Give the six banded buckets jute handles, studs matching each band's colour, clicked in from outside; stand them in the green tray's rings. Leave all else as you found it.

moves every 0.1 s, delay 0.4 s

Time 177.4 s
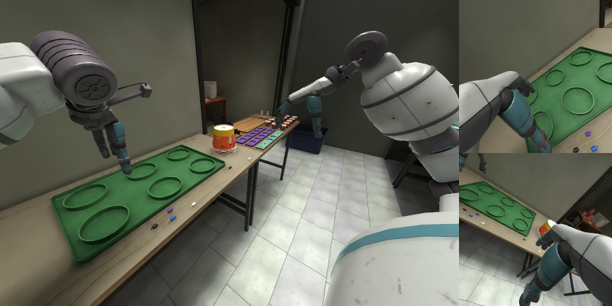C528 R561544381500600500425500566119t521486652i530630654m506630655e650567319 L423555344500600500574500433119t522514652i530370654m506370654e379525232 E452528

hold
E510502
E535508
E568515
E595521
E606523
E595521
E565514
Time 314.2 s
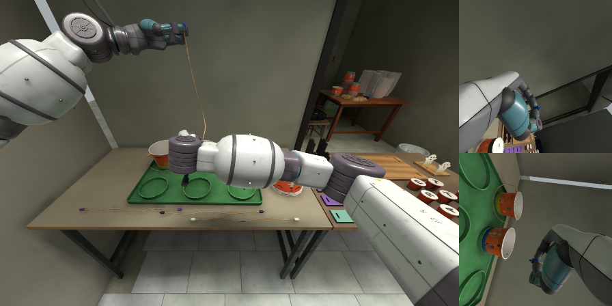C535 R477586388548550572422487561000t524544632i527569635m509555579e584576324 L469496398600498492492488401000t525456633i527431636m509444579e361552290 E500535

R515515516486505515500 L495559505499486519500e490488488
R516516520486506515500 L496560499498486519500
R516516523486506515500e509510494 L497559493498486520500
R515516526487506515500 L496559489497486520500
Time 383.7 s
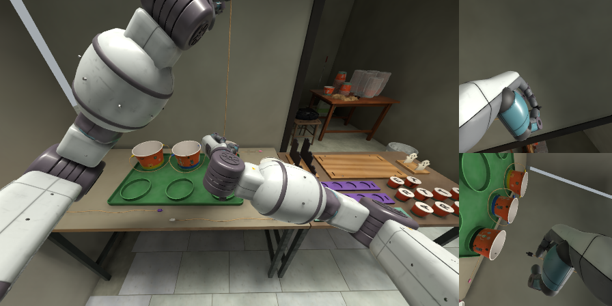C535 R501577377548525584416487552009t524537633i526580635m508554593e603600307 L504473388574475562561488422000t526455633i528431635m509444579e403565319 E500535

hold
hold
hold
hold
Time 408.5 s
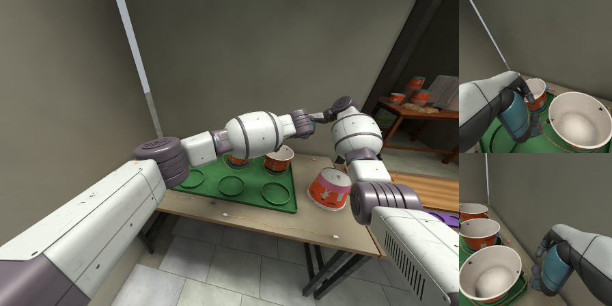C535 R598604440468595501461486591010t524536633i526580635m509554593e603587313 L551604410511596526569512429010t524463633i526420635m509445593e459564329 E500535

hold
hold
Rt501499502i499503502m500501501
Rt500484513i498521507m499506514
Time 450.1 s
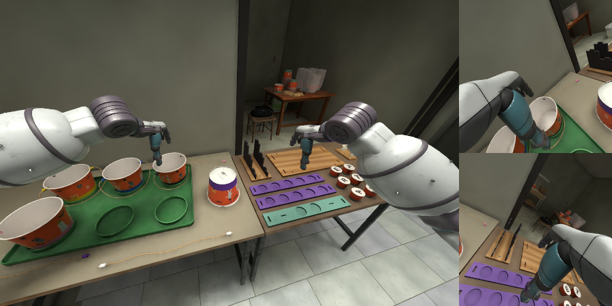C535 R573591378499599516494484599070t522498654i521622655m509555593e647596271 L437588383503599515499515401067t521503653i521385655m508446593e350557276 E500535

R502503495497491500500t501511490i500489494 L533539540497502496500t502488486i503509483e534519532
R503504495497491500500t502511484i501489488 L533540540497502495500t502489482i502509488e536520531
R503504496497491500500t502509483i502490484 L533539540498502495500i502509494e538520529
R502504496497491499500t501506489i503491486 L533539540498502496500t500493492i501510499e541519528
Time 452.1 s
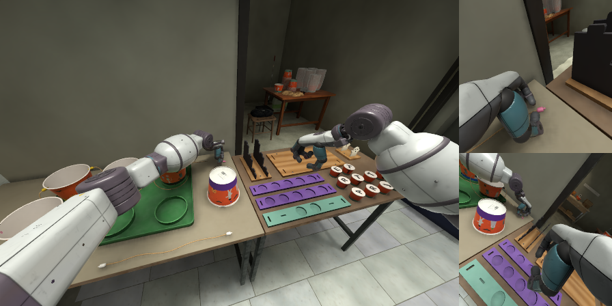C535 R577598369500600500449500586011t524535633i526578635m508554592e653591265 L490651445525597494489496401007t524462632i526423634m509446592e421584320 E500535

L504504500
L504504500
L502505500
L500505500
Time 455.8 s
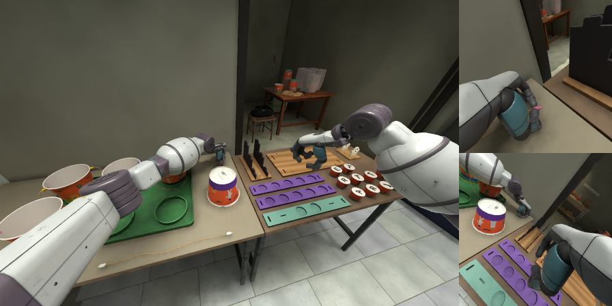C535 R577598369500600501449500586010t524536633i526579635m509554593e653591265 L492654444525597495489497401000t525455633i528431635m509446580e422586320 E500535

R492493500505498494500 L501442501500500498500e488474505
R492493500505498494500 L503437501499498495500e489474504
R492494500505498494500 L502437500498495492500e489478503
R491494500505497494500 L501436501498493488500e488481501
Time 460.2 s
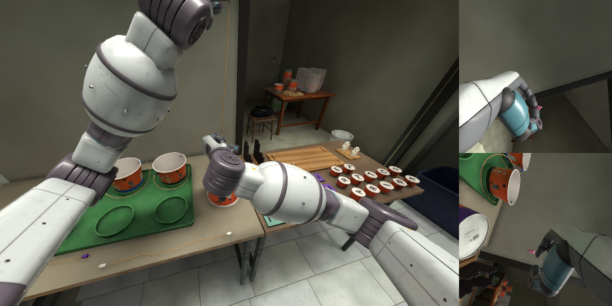C535 R500578377548526584416488552010t524536633i526579635m509554593e602601307 L503473388574475563562488422000t525455633i528431635m509444579e409572320 E500535

hold
hold
hold
hold
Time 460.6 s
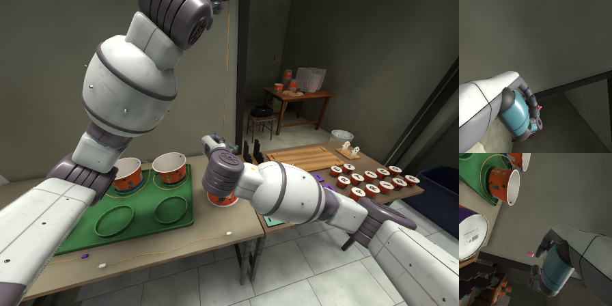C535 R500578377548526584415487552010t524536633i526579635m509554593e602600307 L503473388574475563562488422000t525455633i528431635m509444579e409572320 E500535

hold
hold
hold
hold
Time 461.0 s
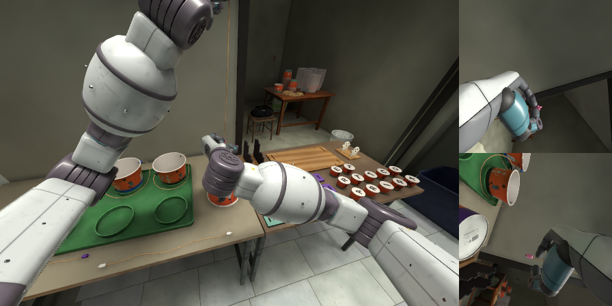C535 R500578377548526584415487552010t524536633i526579635m509554593e602600307 L503473388574475563562488422000t525455633i528431635m509444579e409572320 E500535

hold
hold
hold
hold
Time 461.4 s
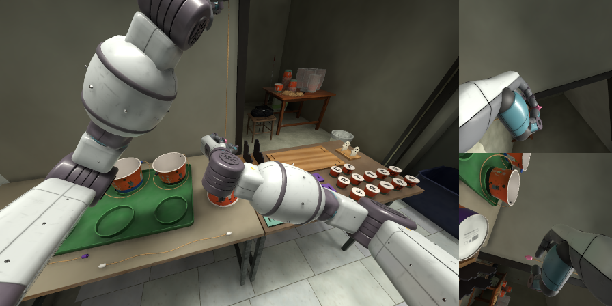C535 R500578377548526584415487552010t524536633i526579635m509554593e602600307 L503473388574475563562488422000t525455633i528431635m509444579e409572320 E500535

hold
hold
hold
hold
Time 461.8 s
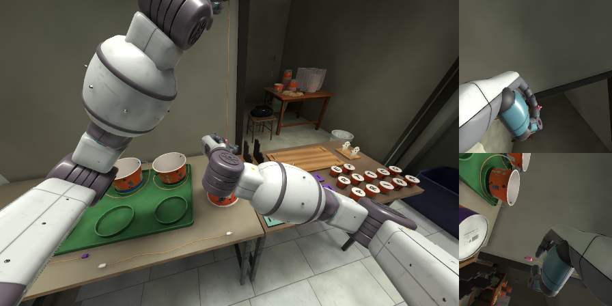C535 R500578377548526584415487552010t524536633i526579635m509554593e602600307 L503473388574475563562488422000t525455633i528431635m509444579e409572320 E500535

hold
hold
hold
hold
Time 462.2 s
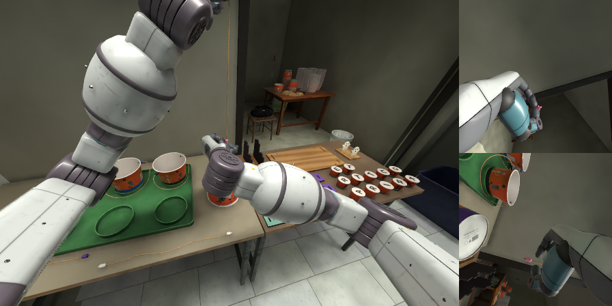C535 R500578377548526584415487552010t524536633i526579635m509554593e602600307 L503473388574475563562488422000t525455633i528431635m509444579e409572320 E500535

hold
hold
hold
hold
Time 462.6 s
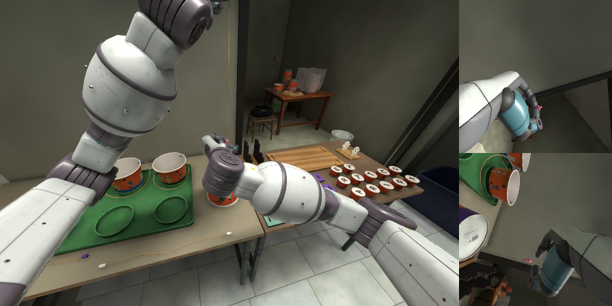C535 R500578377548526584415487552010t524536633i526579635m509554593e602600307 L503473388574475563562488422000t525455633i528431635m509444579e409572320 E500535

hold
hold
hold
hold
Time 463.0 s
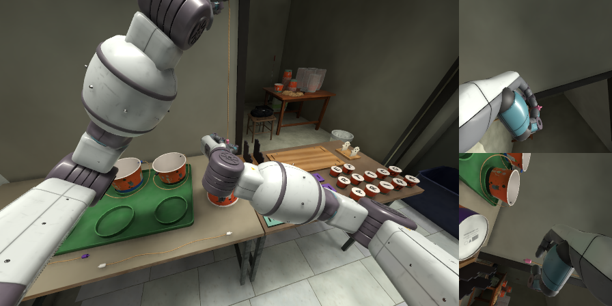C535 R500578377548526584415487552010t524536633i526579635m509554593e602600307 L503473388574475563562488422000t525455633i528431635m509444579e409572320 E500535

hold
hold
hold
hold
R500502505
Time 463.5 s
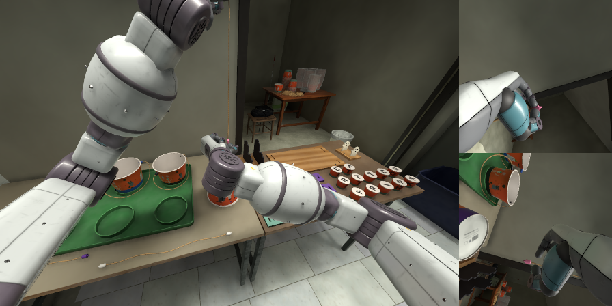C535 R500578377548526584415487552010t524536633i526579635m509554593e602600307 L503473388574475563562488422000t525455633i528431635m509444579e409572320 E500535

R501504511500500499500
R502506518
R502506521
R503505520
R503503516
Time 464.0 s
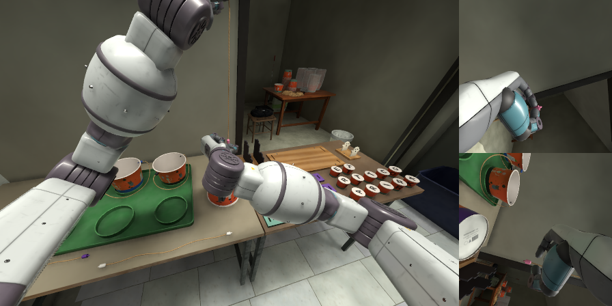C535 R500578378548526584415488552010t524536633i526579635m509554593e602600307 L503473388574475563562488422000t525455633i528431635m509444579e409572320 E500535

R503502511
R502501507
R501500504
hold
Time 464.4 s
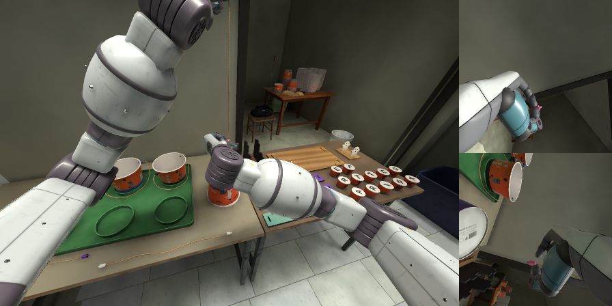C535 R501580386548526584416488552010t524536633i526579635m509554593e603600307 L503473388574475563562488422000t525455633i528431635m509444579e409572320 E500535

hold
hold
R501500500t500503500i500497500
Rt500505500i500495500
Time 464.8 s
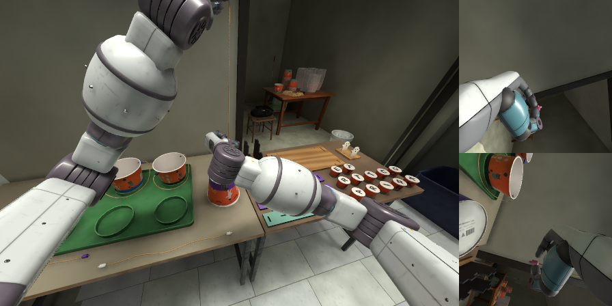C535 R502581389548526584415488552010t524536633i526579635m509554593e603600307 L503473388574475563562488422000t525455633i528431635m509444579e409572320 E500535

R501500500
Rt500503500i501495500
Rt500502500i501495500
Rt500502500i501495500
Rt500503500i500495500
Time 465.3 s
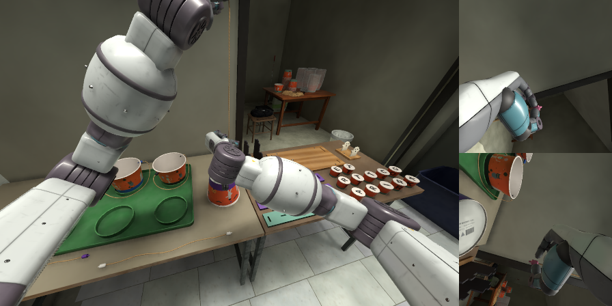C535 R502581389548526584415488552004t524540633i526575635m509554593e603600307 L503473388574475563562488422000t525455633i528431635m509444579e409572320 E500535

Rt500504500i500495500
Rt500501499i500499499
Rt501504497i501496497m500500497
Rt501507495i501494495m500499496
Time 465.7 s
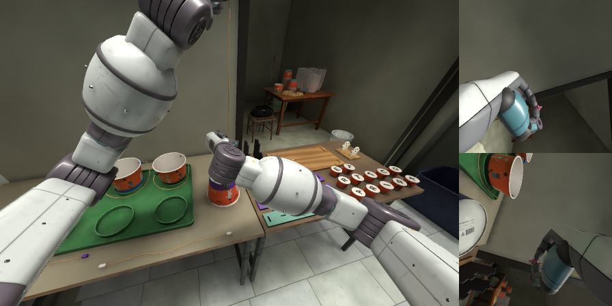C535 R502581389548526584415488552000t524542634i527570636m509554593e603600307 L503473388574475563562488422000t525455633i528431635m509444579e409572320 E500535

Rt501508496i501493496
Rt501508497i502492496m500500496
Rm500500496
Rm500500496
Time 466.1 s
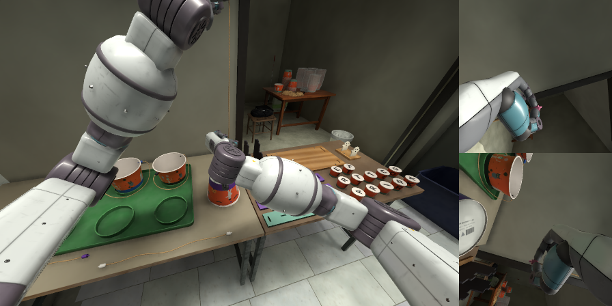C535 R502581389548526584415488552000t525543633i527569635m509554591e603600307 L503473388574475563562488422000t525455633i528431635m509444579e409572320 E500535

Rt500507497i501493496m500500496
Rm500500496
Rm500500496
Rm500500496
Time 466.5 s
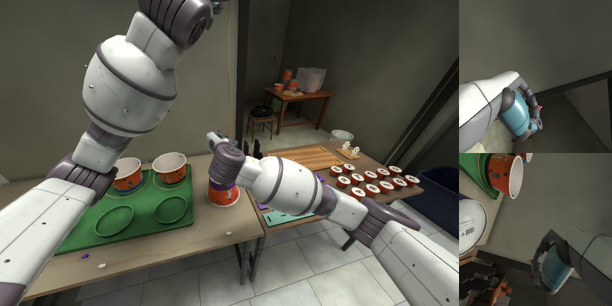C535 R502581389548526584415488552000t525544633i528569635m509554586e603600307 L503473388574475563562488422000t525455633i528431635m509444579e409572320 E500535

hold
Rm500501498
R501498498499501501500 L499505503499501501500
R503495495496502502500e498495504 L497512507498502503500
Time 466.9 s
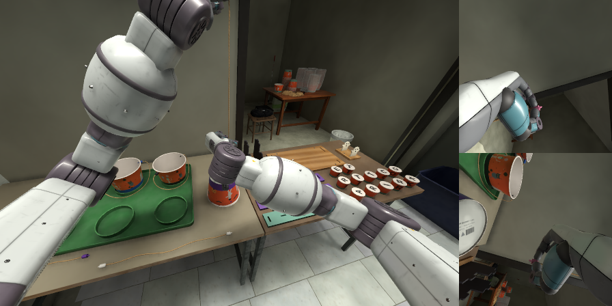C535 R502581389548526584415488552000t525544633i528569635m509554581e603600307 L503473388574475563562488422000t525455633i528431635m509444579e409572320 E500535

R506493491492505506500e494495506 L492523515495505507500e477501490
R509491485487509510500 L486534523491508512500e467497486
R512493481482512514500t500508497i501491496m500501499 L480542529489510517500e459493482
R515494481479514516500 L478546530488512520500e458487481
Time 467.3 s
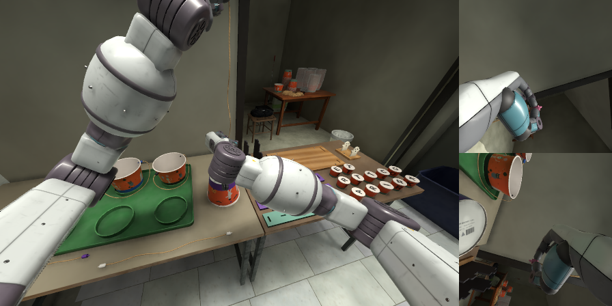C535 R503580388549528583416488553000t525544633i528569635m509555579e603599307 L503475389575477562561488422000t525455633i528431635m509444579e407572319 E500535

R518494483479515518500 L478550524488514522500
R520492487480516520500 L479552515488514524500
R520492494480516522500 L479554504489514525500
R521491499482516522500 L480553493491514524500e471487482
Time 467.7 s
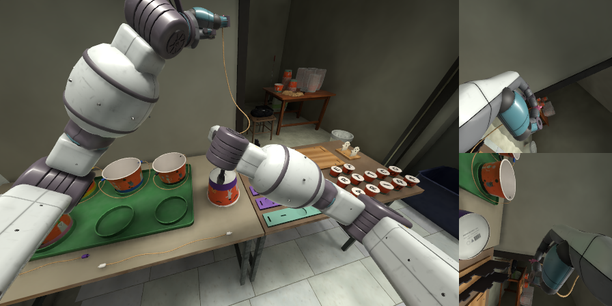C535 R508578380552555565428488568000t525544633i527569635m509556578e598600309 L496493400585503553553489416000t525455633i528431635m509444579e392570313 E500535

R520492504484515522500 L481553483492513524500e472490481
R519493508486515522500 L483550474493512523500e476493482
R520494511488514521500e496502500 L485548469495512523500e477494482
R520495513490513521500e512494500 L485547466496512522500e478495482
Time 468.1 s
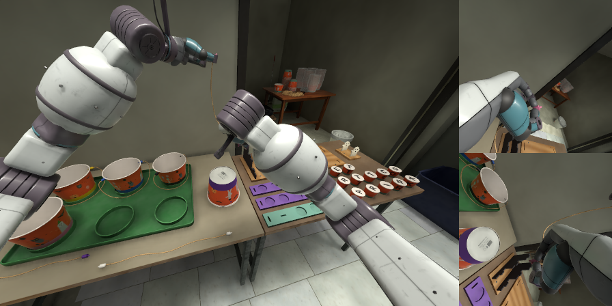C535 R516576376541585534448490585000t525544633i527569636m509556578e590603310 L488517402586539532538491408000t525455633i528431635m509444579e378566305 E500535

R521494512491513522500e526489497 L486547468497512523500e481496483
R522495507492514524500e535490492 L486549474498513524500e486497486
R522495502493514525500e542492486 L486551482499513524500e490498490
R522497499494514525500e546496481 L486552489499512524500e494500494
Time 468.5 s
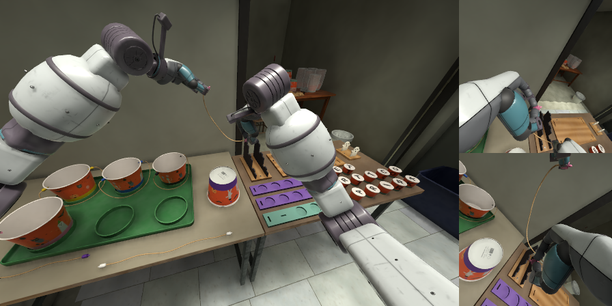C535 R523574379515598511469494595000t525544633i527569636m509556578e589604310 L481539389573567515525495403000t525455633i528431635m509444579e368563296 E500535

R519497497496512521500e542496480 L488542494500510520500e497500497
R514498497498508516500e528501483 L491530497500508514500
R507498498499504509500e512504490 L495517498500505508500
Re502503496
